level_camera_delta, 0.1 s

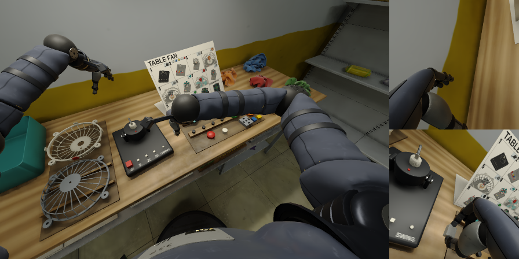R -78 414 337, 0 100 0, -41 0 91, 9, tips 15 30 124, 15 63 125, 7 45 63, -10 42 56, -22 42 51. L -428 335 549, -33 94 7, -22 0 -98, 96, tips 15 12 123, 21 -106 124, 4 -106 125, -13 -107 122, -28 -104 102. Camera 511, 0 77 64, 100 0 0

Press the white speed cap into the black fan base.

R447498465500490500491t503523492i504477491m500500500r500500500l500500500 L500500500t500500500m500500500r500500500
